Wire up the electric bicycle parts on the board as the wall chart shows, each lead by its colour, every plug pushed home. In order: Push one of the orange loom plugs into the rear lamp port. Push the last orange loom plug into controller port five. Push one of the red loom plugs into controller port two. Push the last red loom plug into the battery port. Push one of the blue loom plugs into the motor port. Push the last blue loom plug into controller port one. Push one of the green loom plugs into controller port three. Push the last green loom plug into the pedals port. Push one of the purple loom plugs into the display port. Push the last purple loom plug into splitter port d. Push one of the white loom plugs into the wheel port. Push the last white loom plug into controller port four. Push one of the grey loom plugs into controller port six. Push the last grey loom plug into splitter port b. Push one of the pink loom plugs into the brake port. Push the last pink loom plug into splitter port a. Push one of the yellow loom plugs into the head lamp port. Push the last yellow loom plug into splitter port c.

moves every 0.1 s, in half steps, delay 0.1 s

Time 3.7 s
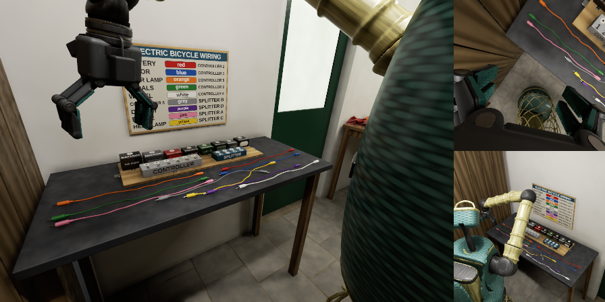C522 R446530340482598502560509580112e536428420

R450552540502496525500e502480478
R451552546501494527500e502480476
R456552551501490527500e503478474
R462548554502486525500e503476472
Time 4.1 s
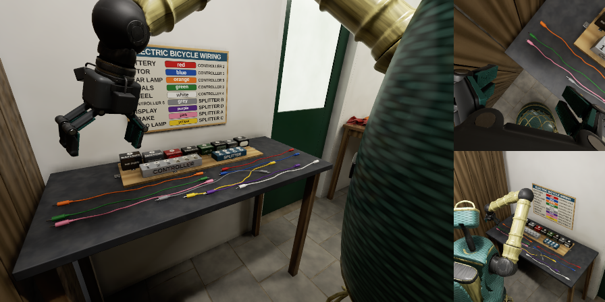C522 R436542350465594502554518582112e535425415

R470544556502484523500e503476472
R479542559500482520500e505476470
R489538561501480518500e506476468
R497534560499478516500e506476468
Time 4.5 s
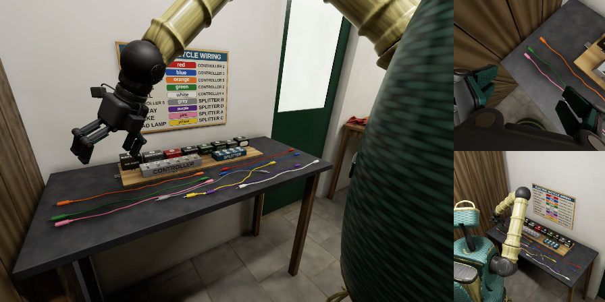C522 R430552364450587496538526589112e536420408

R508528560498478512500e506476468
R520526558499478508500e503476470
R530522558499476504500e505478470
R539518558498476502500e505480472
